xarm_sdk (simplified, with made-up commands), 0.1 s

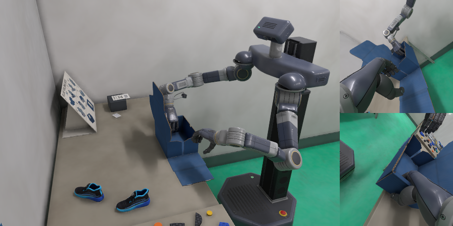R 559 -111 2, 7 -10 -99, -2 99 -10, 3, tips 17 37 124, 28 54 124, 4 55 124, -12 55 121, -27 54 109. L 518 228 99, 31 -34 -89, -11 91 -39, 47, tips 15 -16 124, 21 -78 125, 4 -78 125, -12 -78 122, -28 -80 109. Base. Camera 942 1204 816, -24 -86 -46, -96 28 -2
right.set_servo_cartesian([559.5, -111.1, 2.4, -174.0, 3.7, -178.7])
right.set_gripper_position(27)
right.move_thumb(17.3, 36.9, 124.5)
right.move_index(28.2, 54.5, 124.4)
right.move_middle(3.8, 55.3, 124.5)
right.move_ring(-12.4, 55.1, 121.0)
right.move_little(-26.7, 53.8, 109.2)
left.set_servo_cartesian([517.6, 227.8, 98.8, -156.3, 14.2, -167.2])
left.set_gripper_position(413)
left.move_thumb(15.4, -16.1, 124.1)
left.move_index(20.9, -78.0, 125.2)
left.move_middle(3.9, -77.6, 125.1)
left.move_ring(-12.4, -78.4, 121.5)
left.move_little(-27.6, -80.3, 109.4)
base.move(0.0, 0.0, 0.0)

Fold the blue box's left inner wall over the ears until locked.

right.set_servo_cartesian([558.5, -114.7, -5.1, -173.0, 2.9, -178.7])
right.set_gripper_position(0)
right.move_thumb(20.3, 74.9, 103.5)
right.move_index(19.3, 36.3, 115.2)
right.move_middle(4.4, 47.2, 121.2)
right.move_ring(-12.2, 52.2, 120.0)
right.move_little(-26.5, 53.6, 108.8)
left.set_servo_cartesian([509.8, 267.0, 79.0, -149.9, 8.9, -163.4])
left.move_thumb(15.1, -15.7, 124.1)
left.move_index(21.0, -78.1, 125.0)
left.move_middle(3.7, -77.7, 125.1)
left.move_ring(-12.5, -77.7, 121.4)
left.move_little(-27.5, -80.2, 109.3)
base.move(0.0, 0.1, 0.0)
